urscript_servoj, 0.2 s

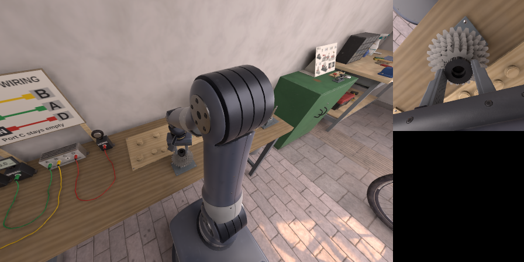R joints -2 17 108 0 55 -154, 393 10 133, 0 0 -100, 41 91 0, 41. Torso joints 530. Base. Camera 12 117 688, 62 -31 -72, -45 -89 0
servoj([-0.0276, 0.2907, 1.8927, 0.0012, 0.9612, -2.6949])
rq_move(159)
set_torso([0.530])
set_base([0.000, 0.000, 0.0000])

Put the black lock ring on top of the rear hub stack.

servoj([-0.0224, 0.2922, 1.8922, 0.0010, 0.9604, -2.6998])
rq_move(184)
set_base([0.000, 0.000, -0.0003])
